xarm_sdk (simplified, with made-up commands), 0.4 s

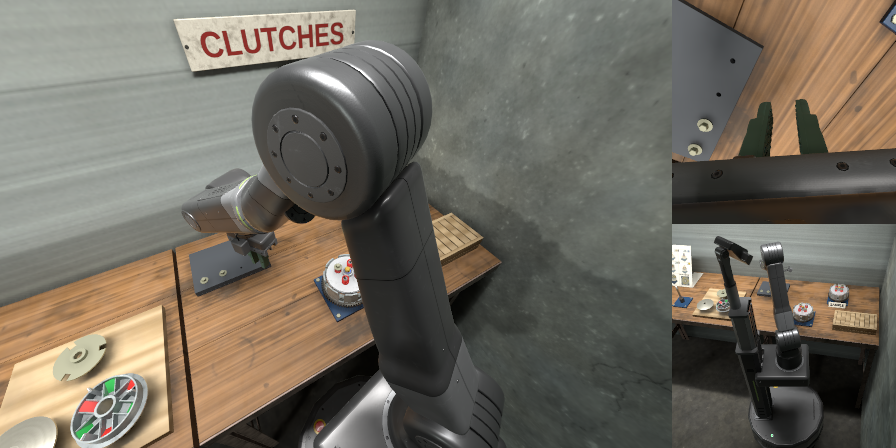R -18 492 950, 1 0 -100, 39 -92 0, 21. Base. Head 50 45. Camera -119 65 1476, 46 54 -71, 77 -64 0
arm.set_servo_cartesian([-17.8, 491.8, 950.3, 179.8, -0.3, 23.1])
arm.set_gripper_position(162)
base.move(0.0, 0.0, 0.0)
head.move(50.0, 44.9)

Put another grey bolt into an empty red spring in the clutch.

arm.set_servo_cartesian([-90.5, 567.4, 923.6, 179.9, -0.2, 63.9])
